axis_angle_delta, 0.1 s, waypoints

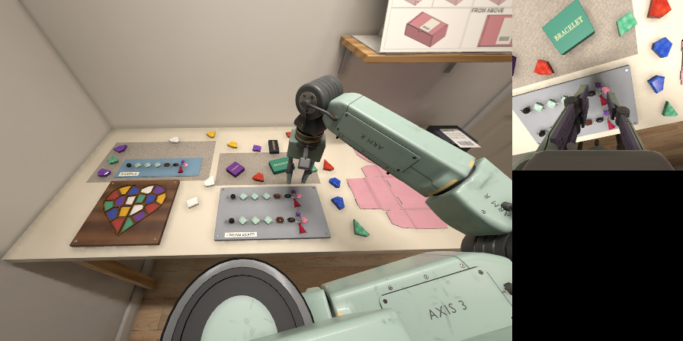R 546 -205 876, 0 0 -100, -43 -90 0, 31. Base. Head -11 49. Camera 233 -16 1290, 65 -13 -75, -20 -98 0

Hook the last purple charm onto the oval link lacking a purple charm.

position: -2.3 1.5 6.2; rotation: 0.17 0.98 -0.06 0.1; gripper: 6.0
base: 0.0 0.0 0.0
head: 1.0 -0.2
